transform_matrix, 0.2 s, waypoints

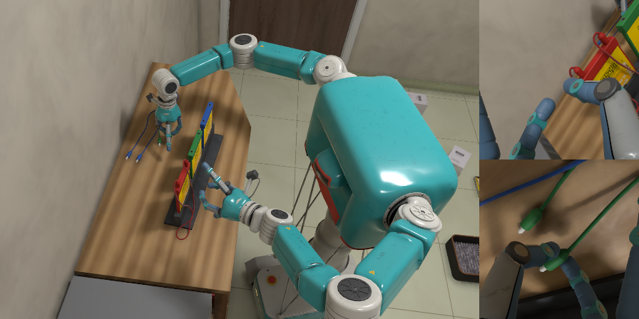R 541 -383 42, 1 10 -99, -99 13 0, 6, tips 0 -9 122, 88 0 116, 0 11 122, -88 0 116. L 477 34 265, 62 -75 -21, -77 -64 1, 16, tips 0 15 123, 96 0 108, 0 -15 123, -96 0 108. Base. Camera 589 669 1196, -18 -60 -78, -98 21 6
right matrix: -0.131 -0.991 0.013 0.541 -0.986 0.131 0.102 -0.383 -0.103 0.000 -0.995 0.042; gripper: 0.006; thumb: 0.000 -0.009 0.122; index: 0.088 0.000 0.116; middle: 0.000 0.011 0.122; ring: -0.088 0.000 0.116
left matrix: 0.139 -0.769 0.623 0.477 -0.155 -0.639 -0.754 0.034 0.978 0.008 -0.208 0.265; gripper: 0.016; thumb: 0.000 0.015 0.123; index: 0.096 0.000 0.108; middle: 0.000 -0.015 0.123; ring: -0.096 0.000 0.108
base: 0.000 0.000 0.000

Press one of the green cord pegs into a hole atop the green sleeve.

right matrix: -0.131 -0.991 0.012 0.541 -0.986 0.131 0.103 -0.383 -0.104 0.001 -0.995 0.059; gripper: 0.000; thumb: 0.000 0.011 0.108; index: 0.084 0.000 0.118; middle: 0.000 -0.017 0.101; ring: -0.084 0.000 0.118
left matrix: 0.139 -0.769 0.623 0.477 -0.155 -0.639 -0.754 0.033 0.978 0.008 -0.208 0.265; ring: -0.096 0.000 0.109
